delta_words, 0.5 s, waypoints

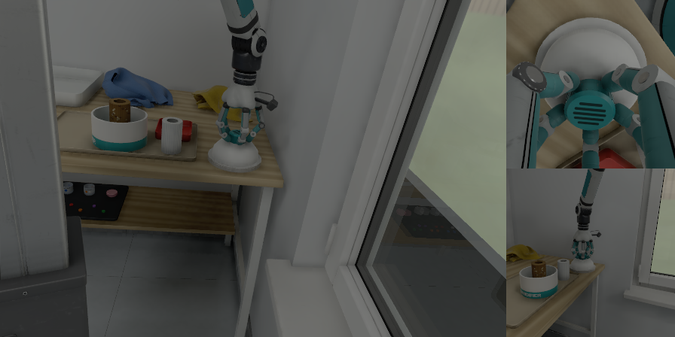R 12 379 955, 1 100 1, -100 1 4, 45, tips 0 -31 146, 29 -9 146, 17 24 146, -18 25 146, -30 -9 146. Base. Camera 454, 7 44 89, 99 -15 0

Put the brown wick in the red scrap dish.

R left 3 up 49 tipaway 0 open 35t500482500i518494500m511516500r489516500l483494500 B500500500
